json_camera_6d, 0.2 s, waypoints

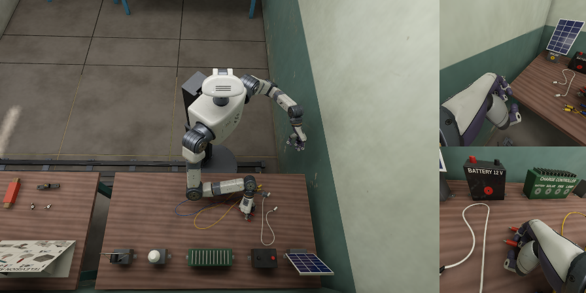R 196 407 1494, 35 59 72, -54 76 -36, 12, tips 18 28 106, 17 66 108, 6 44 74, -10 40 66, -21 39 60. L 439 10 1482, -40 77 50, -80 -55 22, 11, tips 17 -29 106, 18 -65 108, 6 -43 74, -10 -40 66, -22 -39 60. Base. Camera 1518, 4 -41 -91
{"right": {"position": [0.196, 0.407, 1.494], "rotation": [0.764, 0.262, -0.589, -0.540, 0.760, -0.362], "gripper": 0.012, "thumb": [0.018, 0.028, 0.106], "index": [0.017, 0.066, 0.108], "middle": [0.006, 0.044, 0.074], "ring": [-0.010, 0.040, 0.066], "little": [-0.021, 0.039, 0.060]}, "left": {"position": [0.439, 0.010, 1.482], "rotation": [-0.443, 0.314, -0.840, -0.805, -0.552, 0.217], "gripper": 0.011, "thumb": [0.017, -0.029, 0.106], "index": [0.018, -0.065, 0.108], "middle": [0.006, -0.043, 0.074], "ring": [-0.010, -0.040, 0.066], "little": [-0.022, -0.039, 0.060]}, "base": [0.000, 0.000, 0.000]}

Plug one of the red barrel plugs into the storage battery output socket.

{"right": {"position": [0.194, 0.409, 1.495], "rotation": [0.768, 0.261, -0.584, -0.539, 0.756, -0.371], "gripper": 0.004, "thumb": [0.018, 0.033, 0.106], "index": [0.018, 0.061, 0.108], "middle": [0.007, 0.044, 0.074], "ring": [-0.010, 0.040, 0.066], "little": [-0.021, 0.039, 0.060]}, "left": {"position": [0.439, 0.010, 1.481], "rotation": [-0.441, 0.304, -0.844, -0.803, -0.554, 0.220], "gripper": 0.011, "thumb": [0.017, -0.028, 0.106], "index": [0.017, -0.066, 0.108], "middle": [0.006, -0.044, 0.074], "ring": [-0.010, -0.040, 0.066], "little": [-0.021, -0.039, 0.060]}, "base": [0.000, 0.000, 0.000]}
